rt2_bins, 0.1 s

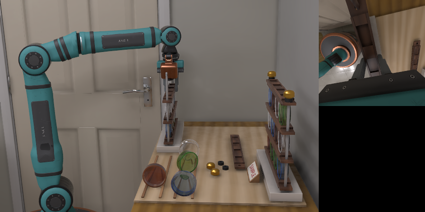R 514 247 216, 0 0 -100, 97 23 0, 35. Camera 1047 -1423 560, -32 92 -23, 95 33 -3

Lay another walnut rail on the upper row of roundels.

0 128 128 129 129 128 128 151
